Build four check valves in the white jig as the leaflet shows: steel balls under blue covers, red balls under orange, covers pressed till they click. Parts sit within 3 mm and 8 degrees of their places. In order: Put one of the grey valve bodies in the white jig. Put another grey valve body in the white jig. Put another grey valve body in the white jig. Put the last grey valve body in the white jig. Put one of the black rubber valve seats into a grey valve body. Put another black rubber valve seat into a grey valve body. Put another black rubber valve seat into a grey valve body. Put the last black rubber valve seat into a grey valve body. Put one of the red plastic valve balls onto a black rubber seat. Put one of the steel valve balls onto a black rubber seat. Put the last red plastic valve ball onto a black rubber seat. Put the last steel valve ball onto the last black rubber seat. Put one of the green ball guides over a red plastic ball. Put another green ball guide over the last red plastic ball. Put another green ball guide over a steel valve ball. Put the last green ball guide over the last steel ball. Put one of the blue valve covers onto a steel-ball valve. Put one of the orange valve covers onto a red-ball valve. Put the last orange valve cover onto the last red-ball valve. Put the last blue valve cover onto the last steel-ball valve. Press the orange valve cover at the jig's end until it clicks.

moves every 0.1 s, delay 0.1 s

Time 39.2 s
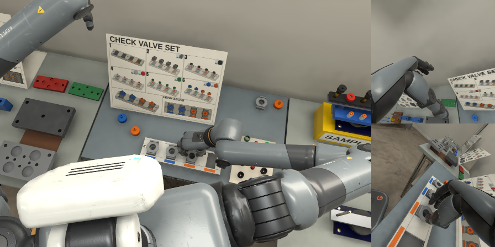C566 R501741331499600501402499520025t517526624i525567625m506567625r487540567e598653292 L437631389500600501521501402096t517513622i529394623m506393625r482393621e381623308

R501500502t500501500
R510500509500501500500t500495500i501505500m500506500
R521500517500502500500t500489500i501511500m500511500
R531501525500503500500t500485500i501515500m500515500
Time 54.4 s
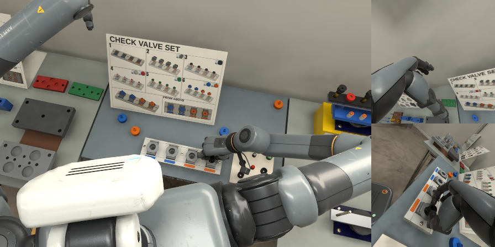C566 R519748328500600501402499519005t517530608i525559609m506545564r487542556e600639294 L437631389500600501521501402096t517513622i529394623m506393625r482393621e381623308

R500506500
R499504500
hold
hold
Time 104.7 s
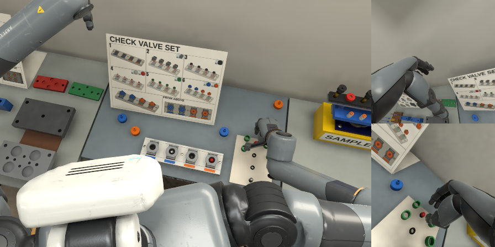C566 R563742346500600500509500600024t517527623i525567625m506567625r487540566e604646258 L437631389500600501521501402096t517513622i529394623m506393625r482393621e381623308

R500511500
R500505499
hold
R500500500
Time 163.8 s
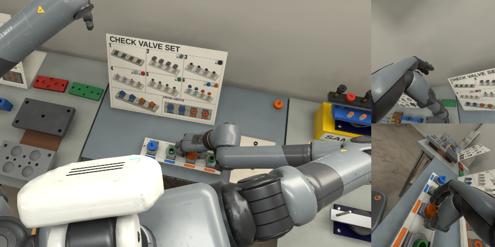C566 R501747331499600501403499524044t517516623i526577624m506577624r487541563e596652297 L437631389500600501521501402096t517513622i529394623m506393625r482393621e381623308

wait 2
Rr500500501
R500499500
R500495500
R500490500
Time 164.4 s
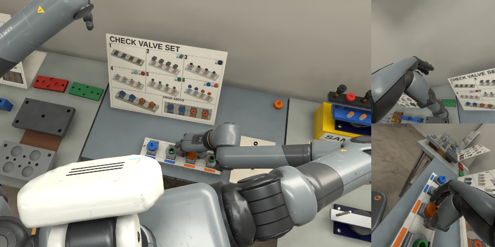C566 R501746331499600501403499524044t517516624i526577624m506577624r487541567e596652297 L437631389500600501521501402096t517513622i529394623m506393625r482393621e381623308

R504483502500504500500
R510477506500508500500
R522482513500513500500
R534491521500516500500
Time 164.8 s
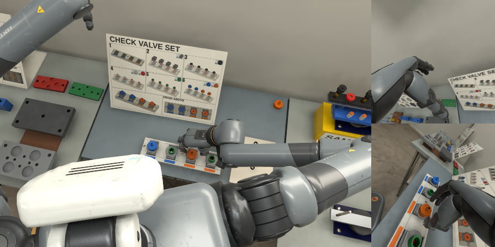C566 R504738333499600501405499532044t517516624i526577624m506577624r487541567e598647295 L437631389500600501521501402096t517513622i529394623m506393625r482393621e381623308

R541499526500518500500
R542502527501519500500
R542504527501519499500
R542505527500518499500
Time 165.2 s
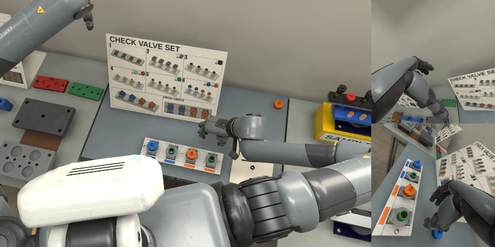C566 R522738344499600501418499557044t517516624i526577624m506577624r487541567e601639288 L437631389500600501521501402096t517513622i529394623m506393625r482393621e381623308

R541505527500518500500
R541504526500518500500
R541504526500518500500
R542504527501519499500
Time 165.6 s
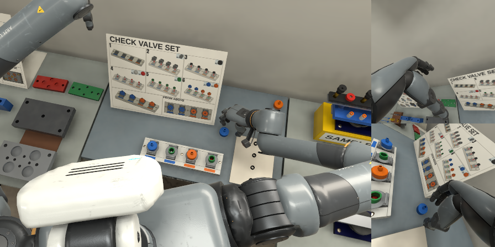C566 R540740356499600500436499577044t517516624i526577624m506577624r487541567e603637284 L437631389500600501521501402096t517513622i529394623m506393625r482393621e381623308

R542504527501519499500
R542504527500519500500
R541504527500518500500
R541504527501518499500
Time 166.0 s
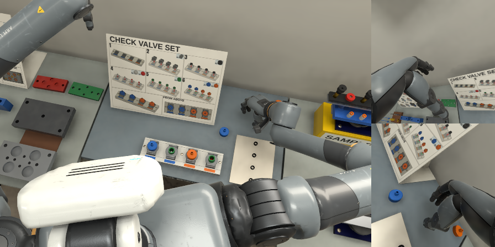C566 R559742368499600500461500592044t517516624i526577624m506577624r487541567e603640282 L437631389500600501521501402096t517513622i529394623m506393625r482393621e381623308

R542504526501519499500
R542504526500519500500
R541504526500518500500
R538504525500517499500e495513511
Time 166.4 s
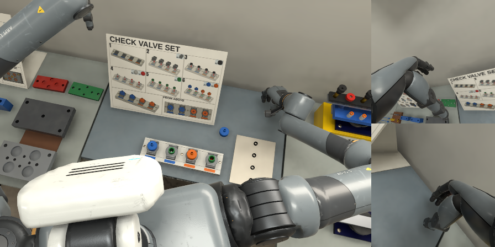C566 R577744380499600500488500599044t517516624i526577624m506577624r487541567e602645283 L437631389500600501521501402096t517513622i529394623m506393625r482393621e381623308

R531506519500514499500e495513510
R521506514501510499500e496512506
R511505506501506499500e498509502
Re499504500
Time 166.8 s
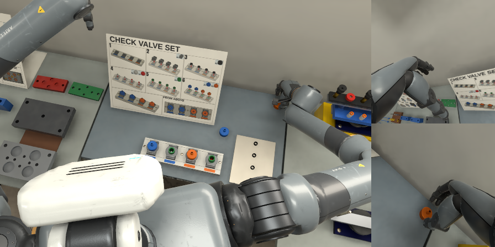C566 R589747387499600500507500600044t517516624i526577624m506577624r487541567e600650287 L437631389500600501521501402096t517513622i529394623m506393625r482393621e381623308

R500499500500500500500
hold
hold
R499515500t500502500i500499500m500499500
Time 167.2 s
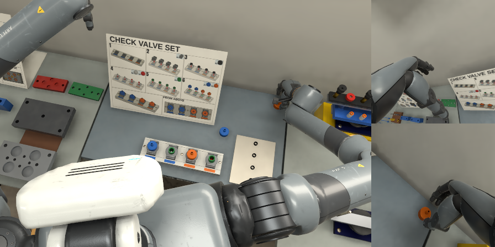C566 R589747387499600500508500600044t517516624i526577624m506577624r487541567e600650288 L437631389500600501521501402096t517513622i529394623m506393625r482393621e381623308

R499528500t500505500i500496500m500496500
R500522500
R500507500t500505500i500496500m500496500
Rt500504500i500496500m500496500
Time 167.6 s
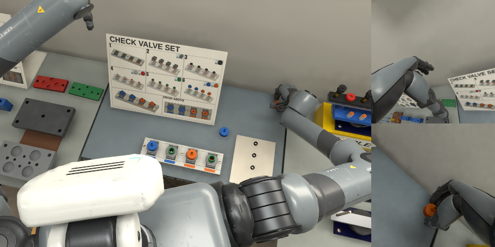C566 R589755388499600500507500600037t517520624i526573624m506573624r487541567e598657288 L437631389500600501521501402096t517513622i529394623m506393625r482393621e381623308

Rt500504500i500496500m500496500
Rt500504500i500496500m500496500
Rt500499500i500501500m500496500
Rt500501500i500501500m500501500
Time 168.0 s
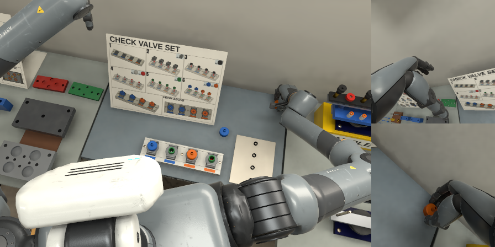C566 R589755387500600500507500600030t517523624i526570625m506569624r487541567e598657288 L437631389500600501521501402096t517513622i529394623m506393625r482393621e381623308

R500499500t501515496i500494498m500495498r500500498
R500495500t502529491i499486497m500489496r500500497
R498490499500498500500t502524492i499488497m500489496
R488486496500493500500t502523493i499488497m500488496r500500497
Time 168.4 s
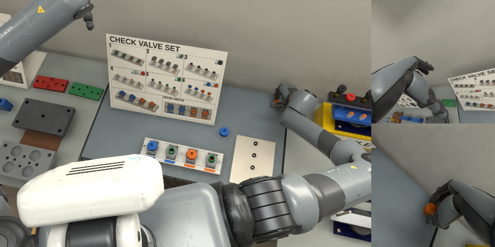C566 R589753388500600500507500600027t517526623i526570624m506569624r487541565e598657288 L437631389500600501521501402096t517513622i529394623m506393625r482393621e381623308

R476486492500487500500t502524492i499486496m500487495r500500497
R467489489500484500500t502525492
R461493487500482500500t503527491i499485496m500486495r500500497
R459495485500482500500t504530489i499484496m500485494
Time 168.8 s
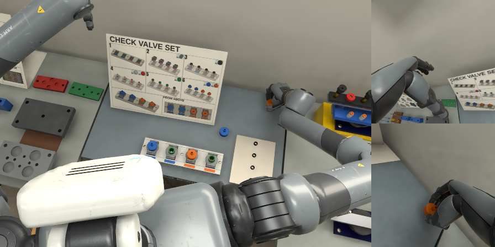C566 R578748384500600500487499599026t517526623i526569624m506569624r487541562e600650287 L437631389500600501521501402096t517513622i529394623m506393625r482393621e381623308

R460495484500482500500t504532488m500484494r500500497
R461496481499481500500t504534486i499483495m500483493
R462496480499481500500t504535486i499482494r500501498
R463496477499482501500r500501498
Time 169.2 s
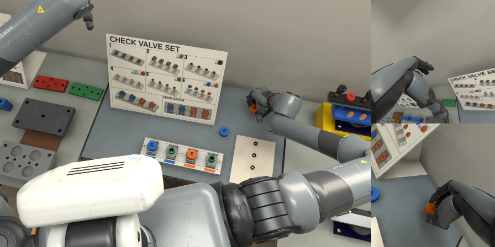C566 R560746376500600500460500592026t517526623i526569624m506569624r487541558e601645288 L437631389500600501521501402096t517513622i529394623m506393625r482393621e381623308

R464495475500482501500
R466495473500482500500
R468495471500481500500r500501499
R470495470499481501500
